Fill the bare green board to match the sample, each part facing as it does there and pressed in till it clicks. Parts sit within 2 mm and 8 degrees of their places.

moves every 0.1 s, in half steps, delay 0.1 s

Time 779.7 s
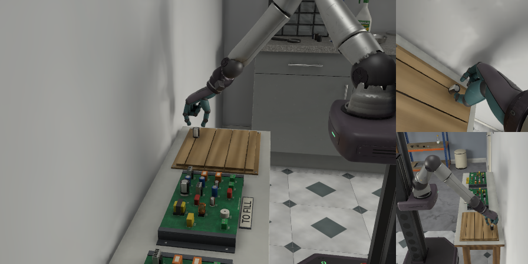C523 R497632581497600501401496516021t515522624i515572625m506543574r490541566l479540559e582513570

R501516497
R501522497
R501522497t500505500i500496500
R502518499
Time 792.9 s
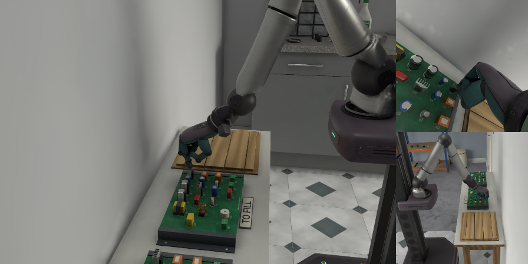C523 R494632503491599510402489516000t524544580i517548624m506544574r490540566l478538559e562503501

R511526504
R511530506i500501500
R513532505t499500500
R513532505
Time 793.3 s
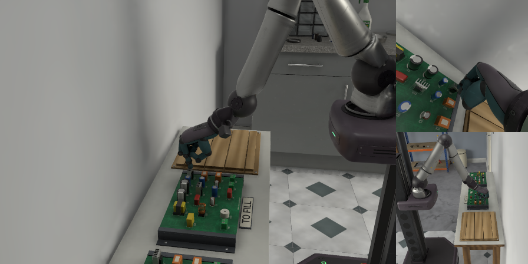C523 R494632503489599510402488517000t522544580i518546624m506544574r490540566l478538559e561503502

Ri499503501
Ri499504502
Ri499505502
Ri499504501
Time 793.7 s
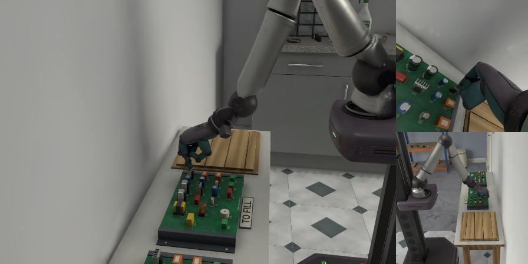C523 R493632503488599510402487516000t521544580i518546624m506544574r490540566l478538559e560504502

hold
R511530506501500493500
R511524504i500503501
R507514501
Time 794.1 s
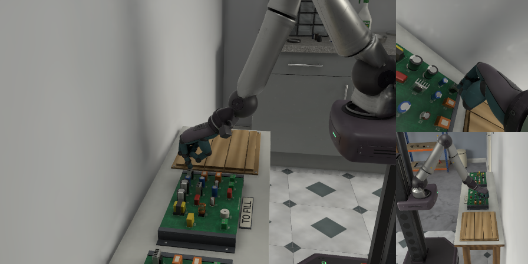C523 R494632503488599510402487516000t521544580i517546624m506544574r490540566l478538559e560504502

R506504499
R504494500
R510488498i499502501
R521484498
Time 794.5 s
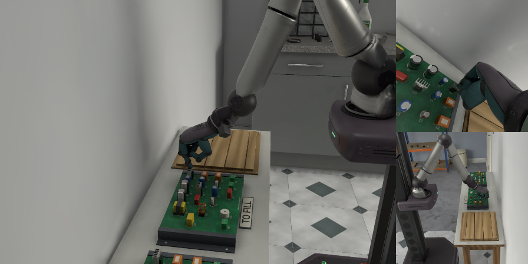C523 R494632503490599510402489516000t521544580i518548624m506544574r490540566l478538559e561503501

R543488494i500499500
R560498492
R555512491
R539520494i500499500
